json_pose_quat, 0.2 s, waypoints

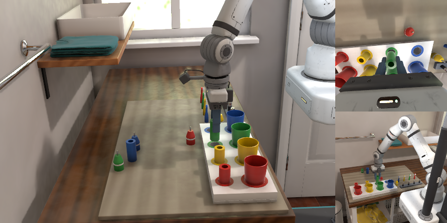R 475 259 102, 1 0 -100, -1 -100 0, 26. Base. Camera 606 1225 570, 0 -92 -40, -100 1 -4
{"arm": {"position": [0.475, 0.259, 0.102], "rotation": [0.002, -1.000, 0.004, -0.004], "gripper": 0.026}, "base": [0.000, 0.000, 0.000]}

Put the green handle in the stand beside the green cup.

{"arm": {"position": [0.474, 0.259, 0.098], "rotation": [-0.001, -1.000, 0.007, -0.004], "gripper": 0.000}, "base": [0.000, 0.000, 0.001]}
